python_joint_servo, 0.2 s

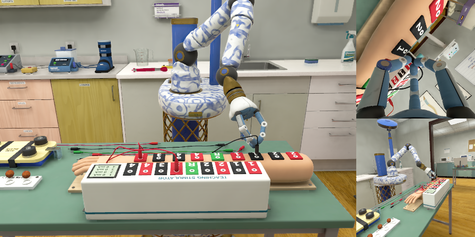R joints -59 47 -46 123 -32 -36 54, 591 203 944, 70 27 -66, 61 23 75, 6, tips 0 -19 147, 7 1 143, -8 -1 143. Torso joints 582. Base. Camera 1356 -24 1297, -94 -1 -34, -1 100 -2
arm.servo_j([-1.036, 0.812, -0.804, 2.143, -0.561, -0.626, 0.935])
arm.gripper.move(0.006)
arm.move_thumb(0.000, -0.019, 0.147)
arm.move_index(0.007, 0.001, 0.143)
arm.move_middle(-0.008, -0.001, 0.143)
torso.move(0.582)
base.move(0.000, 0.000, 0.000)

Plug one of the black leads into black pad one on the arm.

arm.servo_j([-1.035, 0.823, -0.799, 2.137, -0.552, -0.629, 0.933])
arm.gripper.move(0.000)
arm.move_index(-0.004, -0.001, 0.137)
arm.move_middle(0.004, -0.001, 0.137)
